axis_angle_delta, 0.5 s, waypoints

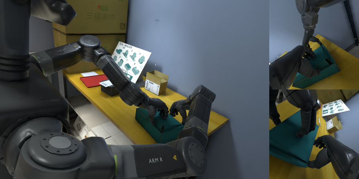R 676 -81 67, 14 -2 -99, 23 97 2, 65, tips 17 7 125, 21 86 126, 5 86 126, -12 87 121, -27 90 109. L 558 -54 96, 28 -5 -96, -95 15 -29, 47, tips 16 -17 124, 21 -77 125, 4 -80 126, -12 -78 121, -27 -80 109. Base. Camera 23 -441 549, 62 66 -43, 76 -64 10

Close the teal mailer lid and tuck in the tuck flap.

right position: 0.0 0.0 0.0; rotation: 0.07 -0.05 -1.00 0.1; gripper: 6.4; thumb: 0.1 0.1 0.0; index: 0.0 0.0 0.0; middle: 0.0 0.0 0.0; ring: 0.0 0.1 0.0
left position: -0.8 0.1 -2.0; rotation: 0.16 0.99 0.00 7.4; gripper: 4.4; thumb: -0.1 0.0 0.0; middle: 0.0 0.5 -0.1; little: 0.0 0.0 0.0
base: 0.0 0.0 0.0
